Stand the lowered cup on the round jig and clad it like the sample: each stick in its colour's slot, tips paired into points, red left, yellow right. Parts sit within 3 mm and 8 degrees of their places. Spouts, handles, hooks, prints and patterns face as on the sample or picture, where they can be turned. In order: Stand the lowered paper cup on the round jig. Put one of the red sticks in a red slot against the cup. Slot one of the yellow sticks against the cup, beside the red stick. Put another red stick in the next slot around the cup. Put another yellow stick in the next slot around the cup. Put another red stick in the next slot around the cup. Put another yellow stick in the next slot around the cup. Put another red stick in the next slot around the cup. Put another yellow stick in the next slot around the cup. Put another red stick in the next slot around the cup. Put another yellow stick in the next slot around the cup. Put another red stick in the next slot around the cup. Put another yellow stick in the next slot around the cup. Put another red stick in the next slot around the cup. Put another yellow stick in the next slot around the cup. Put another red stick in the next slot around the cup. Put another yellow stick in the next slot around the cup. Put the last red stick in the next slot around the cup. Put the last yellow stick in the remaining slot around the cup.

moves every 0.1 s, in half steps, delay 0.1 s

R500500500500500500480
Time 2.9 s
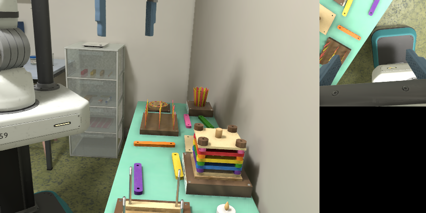C519 R478513408500600500421500439110e395428441

R501504489
R504514469
R507526441500498500500
R511538413500496500500
R512548392500494500500
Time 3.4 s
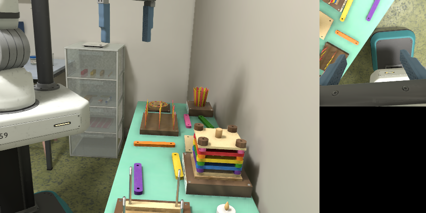C519 R479517400500600500421500439090e398428439

R515552382
R513552381500496500500
R513552381498494501500
R513554381497494500500
R513554381497494500500
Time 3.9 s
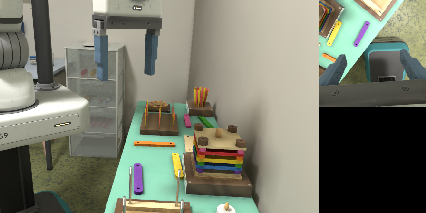C519 R482530370500600501424500435090e414432425

R513554381
R515554379500494500500
R516552384
R514550388498496501500
R510540406497498500500
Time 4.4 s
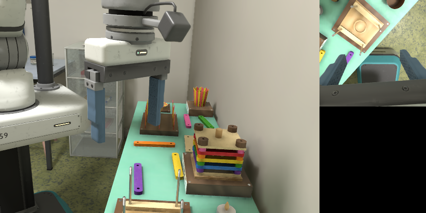C519 R485543341500600501427501432090e427443404

R509530430
R505516461
R503506485
hold
hold
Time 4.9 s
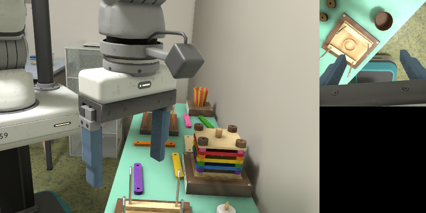C519 R486549328500600500427500431090e432452393

hold
R502512486500498500473
R502526470
R505554451
R506574442
R505594451
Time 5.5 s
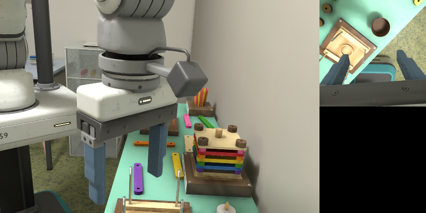C519 R487554323500600500428500431075e434456389

R503598468
R502578486
R501554494
R500526500
hold
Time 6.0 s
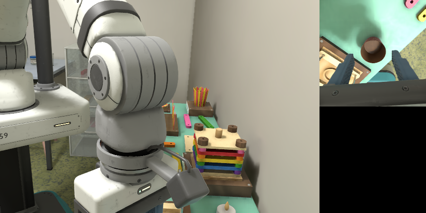C519 R488574315500600500428500431063e440468379

hold
hold
hold
R498520501500500500492
R498538501
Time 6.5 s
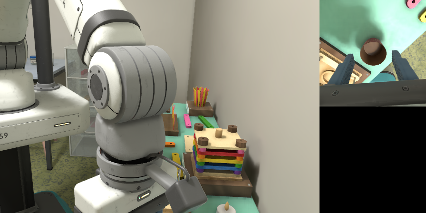C519 R488576315500600500428500431063e440469379

R498548501
R500540500
R500524500
hold
R498500501
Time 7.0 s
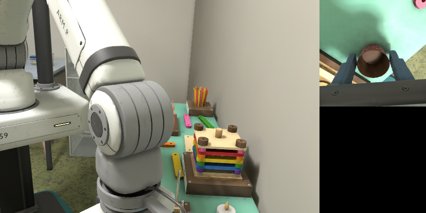C519 R487585315500600500428500431055e442473377

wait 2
R500498500500500500497
R500498500500500500496
hold
R500500500
R500500500500500500497
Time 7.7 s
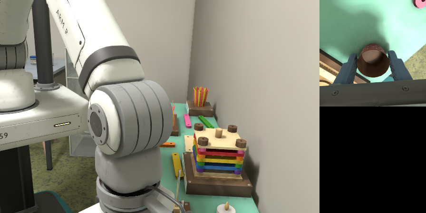C519 R487584315500600500428500431051e442473377

hold
hold
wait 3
R500478500
R500452500
R500414500
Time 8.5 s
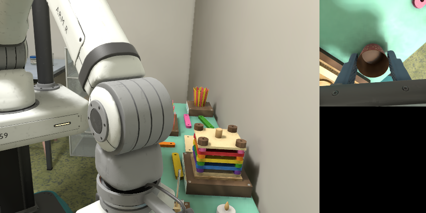C519 R487582315500600500428500431049e441472377

R499392506
R501382524
R504394550500498500500
R507426583500496500500
R509462612500494500500
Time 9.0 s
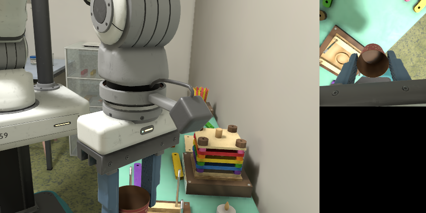C519 R488557322500600500428500430049e436459386

R510486629501492502500
R509496635501490502500
R508498633500488500500
R509500632502488499500
R509500632503488500500
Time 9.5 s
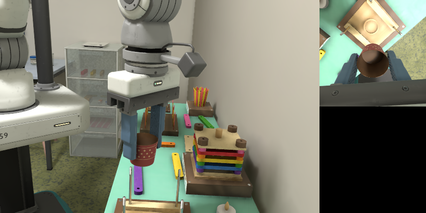C519 R490554354500600499434499425049e432445405

R509500632503488500500
R511498634500488500500
R509498632500488500500
R509500632500486500500
R509500632503486500500
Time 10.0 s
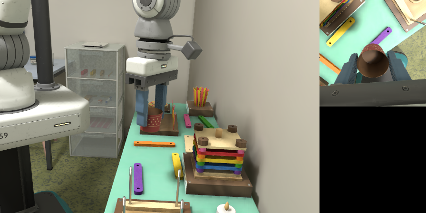C519 R493554388500600499443499418049e429438422

R511500634503488500500
R512500633502488499500
R511500634500488500500
R509500632500486500500
R512500633503486500500
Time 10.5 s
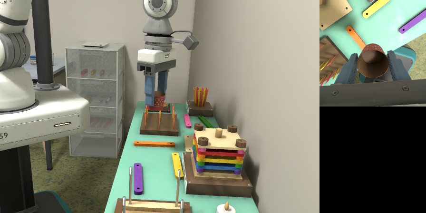C519 R495554421500600499452499412049e426435435

R512498633503488500500
R511498634502488499500
R511500634502488499500
R512500633502486499500
R513500634501486502500
